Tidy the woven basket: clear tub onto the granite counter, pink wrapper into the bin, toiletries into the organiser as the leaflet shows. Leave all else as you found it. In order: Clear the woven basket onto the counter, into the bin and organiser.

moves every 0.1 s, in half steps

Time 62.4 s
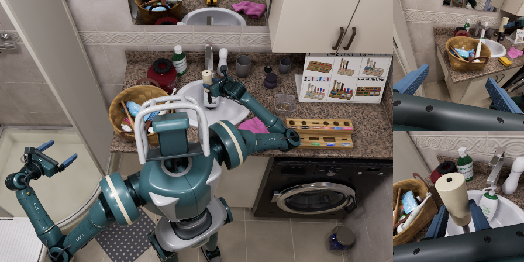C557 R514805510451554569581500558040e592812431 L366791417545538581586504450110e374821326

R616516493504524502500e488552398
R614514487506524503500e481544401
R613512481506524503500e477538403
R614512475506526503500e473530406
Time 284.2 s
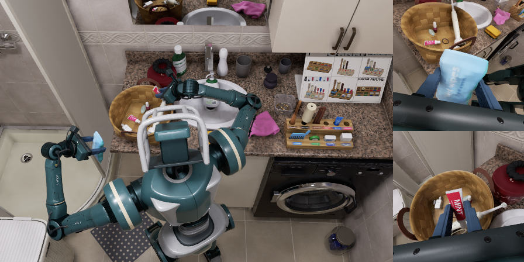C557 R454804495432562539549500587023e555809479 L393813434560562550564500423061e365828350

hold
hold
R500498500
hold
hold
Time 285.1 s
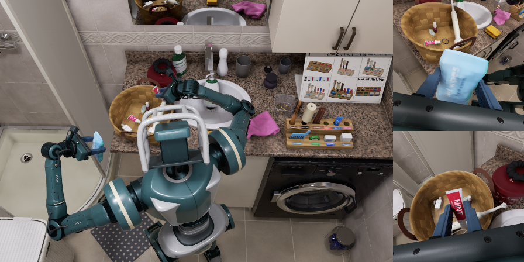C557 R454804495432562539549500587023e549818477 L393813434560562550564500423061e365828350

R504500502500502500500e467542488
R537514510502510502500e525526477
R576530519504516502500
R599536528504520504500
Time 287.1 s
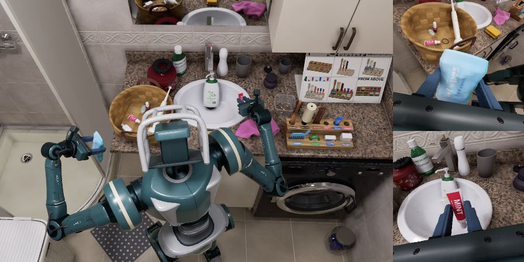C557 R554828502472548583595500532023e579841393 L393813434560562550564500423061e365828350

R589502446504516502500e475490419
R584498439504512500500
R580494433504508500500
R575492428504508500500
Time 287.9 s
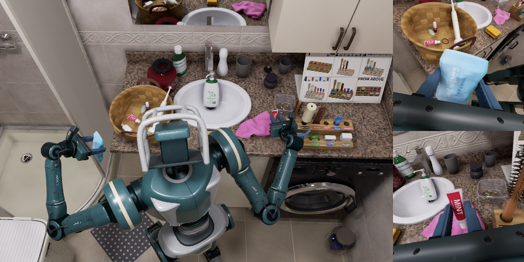C557 R589825473484542589598500518023e566835365 L393813434560562550564500423061e365828350

R583490441504508500500
R590492454508508501500
R594492467512508501500
R603494480516510500500
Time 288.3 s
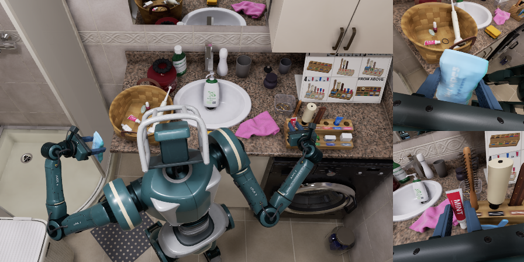C557 R608823462488537592599501513023e566834364 L393813434560562550564500423061e365828350

R608494488518512500500
R610494493518510500500
R609498497518510500500
R604508510520512502500
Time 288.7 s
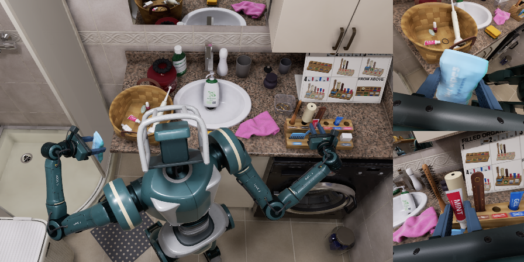C557 R632822460494524597600500506023e574835372 L393813434560562550564500423061e365828350

R596522525520512502500
R584538542520512500500
R572548553518512500500
R544536539512508501500
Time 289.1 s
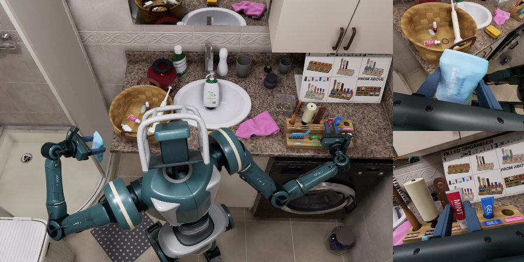C557 R650829468502509600600501498023e580838386 L393813434560562550564500423061e365828350

R516514516
R502502502
hold
hold
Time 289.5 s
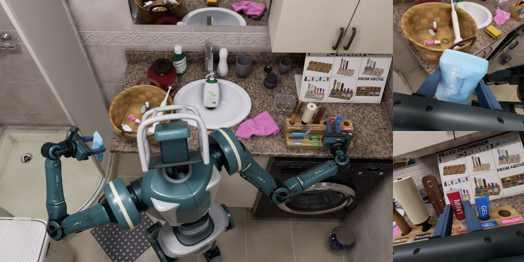C557 R652831470503507600600501497023e581838389 L393813434560562550564500423061e365828350

hold
R503494527498500498500
R506490549e514498532
R505502545
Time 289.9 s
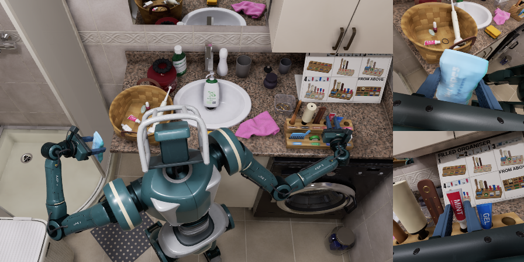C557 R652830477503508600600500497023e582838392 L393813434560562550564500423061e365828350

R501516522
R499514506
hold
hold
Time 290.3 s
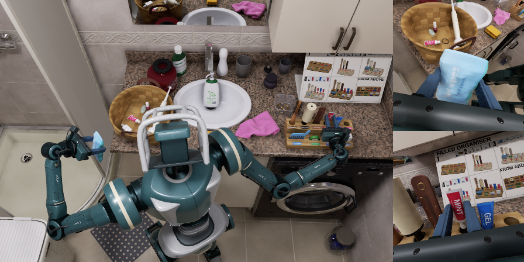C557 R652832479503508600600500497023e582839394 L393813434560562550564500423061e365828350

hold
R500502500
R502506498
R502510498
R500510500
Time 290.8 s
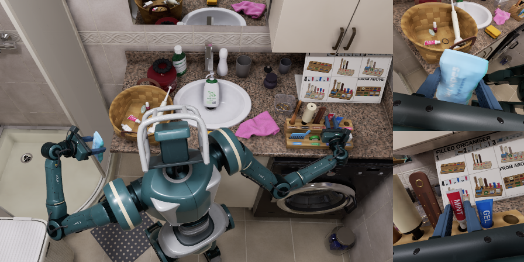C557 R653834478503508600600500497023e582839395 L393813434560562550564500423061e365828350

R500510500
R500510500
R500510500
R500510500
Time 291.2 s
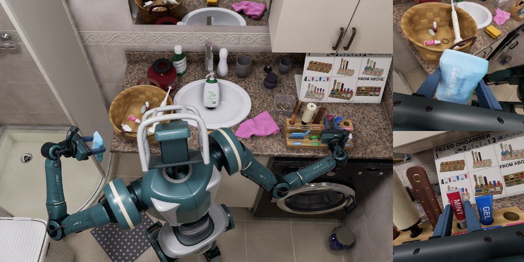C557 R653836478503508600600500497023e582839395 L393813434560562550564500423061e365828350

R500510500
R500510500
R500512500
R500512500
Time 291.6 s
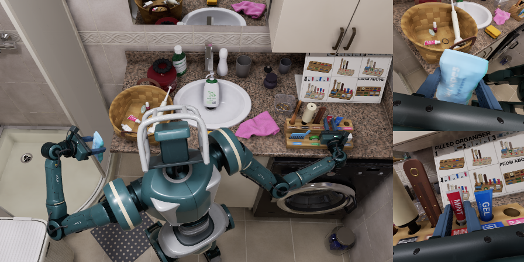C557 R653839478503508600600500497023e581840396 L393813434560562550564500423061e365828350

R500510500
R500510500
R502510500
R502510500
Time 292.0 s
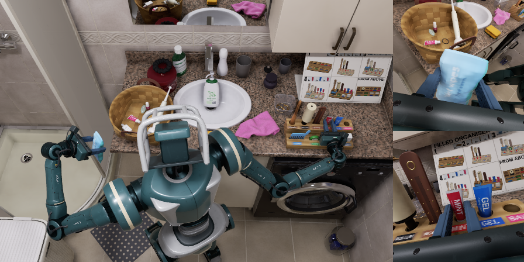C557 R653841478503508600600500497023e581840396 L393813434560562550564500423061e365828350

R500510500
R500510498
R500510498
R500510500
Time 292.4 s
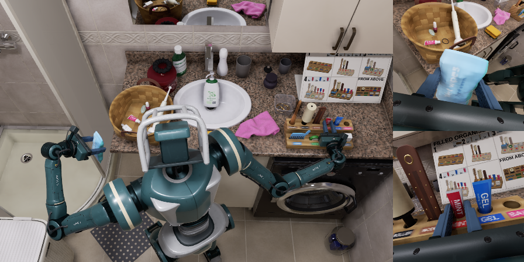C557 R653843478503508600600500497023e581841397 L393813434560562550564500423061e365828350

R500508500
R500500500
hold
hold
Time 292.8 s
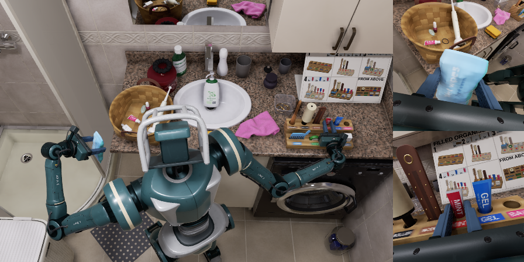C557 R653843478503508600600500497023e581841397 L393813434560562550564500423061e365828350

hold
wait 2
R500500500500500500510
hold
hold
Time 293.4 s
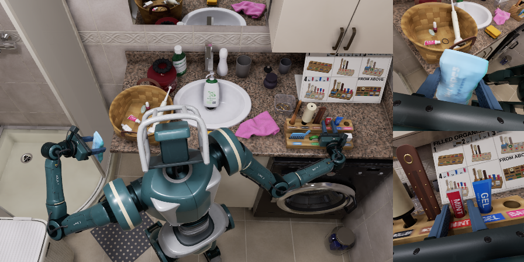C557 R653843478503508600600500497033e581841397 L393813434560562550564500423061e365828350

hold
hold
hold
R501498492
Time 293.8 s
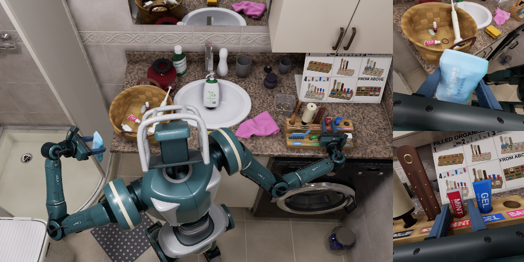C557 R653843478503508600600500497033e581841397 L393813434560562550564500423061e365828350

R498488462
R490476432498500500500
R474460430494498499500
R456448447490494499500
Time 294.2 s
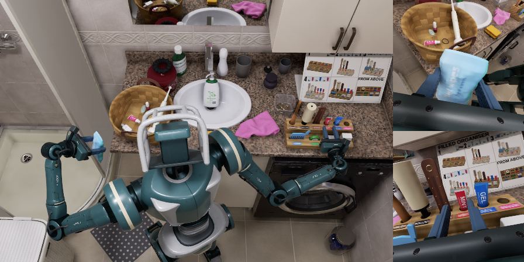C557 R649836466502511599600500498033e578840387 L393813434560562550564500423061e365828350

R438442465484490498500
R424446475482490500500
R409466487482490500500e470490446
R398488498482490500500e461500455
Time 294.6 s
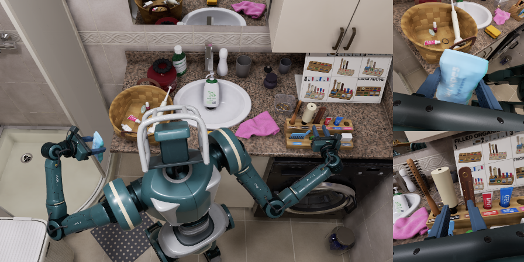C557 R632827461496525597600499504033e573836373 L393813434560562550564500423061e365828350

R393500506482490500500
R390504507482490500500
R392506512484490500500
R395508522484490500500
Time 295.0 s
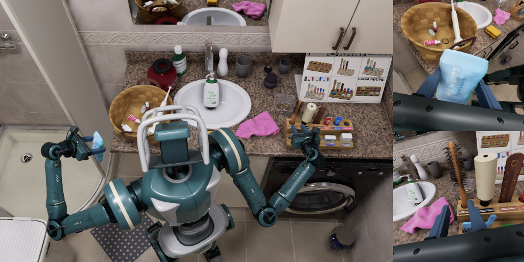C557 R609827462491537593599500510033e565836364 L393813434560562550564500423061e365828350

R401506535488490501500
R408504546492490499500
R417504559494490499500e512510518
R421504569496490500500e524512533
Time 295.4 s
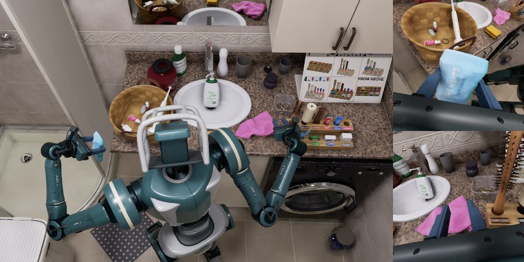C557 R589828473485543589598500517033e564836364 L393813434560562550564500423061e365828350

R423504576496492500500e533512542
R425504576496492500500e538512551
R425502576496492500500
R425502574496492500500
